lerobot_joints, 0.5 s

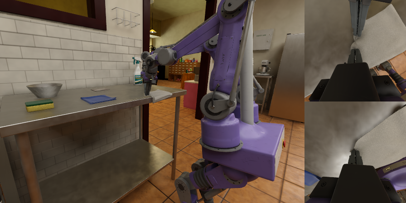R joints -26 27 92 5 84 70, 458 104 916, -12 13 -99, -71 -71 -1, 2. L joints 4 -12 109 18 55 -36, 405 144 917, 45 -22 -86, -44 -90 0, 2. Torso joints 236. Camera -283 774 1102, 69 -68 -25, -70 -71 2
{"right_j1.pos": -26.1, "right_j2.pos": 26.5, "right_j3.pos": 92.3, "right_j4.pos": 5.2, "right_j5.pos": 84.2, "right_j6.pos": 70.1, "right_grip.pos": 2, "left_j1.pos": 3.5, "left_j2.pos": -11.6, "left_j3.pos": 108.8, "left_j4.pos": 18.5, "left_j5.pos": 54.7, "left_j6.pos": -36.5, "left_grip.pos": 2, "t1.pos": 236.2}

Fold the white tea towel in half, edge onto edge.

{"right_j1.pos": -22.7, "right_j2.pos": 20.5, "right_j3.pos": 85.0, "right_j4.pos": 10.5, "right_j5.pos": 82.5, "right_j6.pos": 72.4, "right_grip.pos": 0, "left_j1.pos": 5.0, "left_j2.pos": -16.0, "left_j3.pos": 97.7, "left_j4.pos": 17.3, "left_j5.pos": 56.9, "left_j6.pos": -27.0, "left_grip.pos": 6, "t1.pos": 236.3}
